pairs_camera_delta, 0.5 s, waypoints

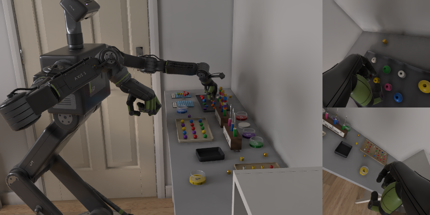R -55 32 1174, 4 94 34, 100 -1 -10, 13, tips 17 27 106, 18 67 107, 7 44 74, -10 40 66, -21 39 60. L 288 -43 2022, 4 94 33, -48 31 -82, 10, tips 18 -29 106, 18 -65 108, 7 -44 74, -10 -40 66, -21 -39 60. Base. Camera 660, -4 -94 -34

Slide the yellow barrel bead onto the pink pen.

R: position x=-1 y=+0 z=+0 rotation rx=+0.0 ry=+0.0 rz=-0.1 grip=+1 thumb thumb_x=+0 thumb_y=-1 thumb_z=+0 index index_x=+0 index_y=+0 index_z=+0 middle middle_x=+0 middle_y=+0 middle_z=+0 ring ring_x=+0 ring_y=+1 ring_z=+0 little little_x=+0 little_y=+0 little_z=+0 | L: position x=+0 y=+15 z=+5 grip=-1 thumb thumb_x=+0 thumb_y=+0 thumb_z=+0 index index_x=-1 index_y=-1 index_z=+1 middle middle_x=+0 middle_y=+0 middle_z=+0 ring ring_x=+0 ring_y=-1 ring_z=+0 little little_x=+0 little_y=+0 little_z=-1 | base forward=+0 left=+0 turn_left=+0.0
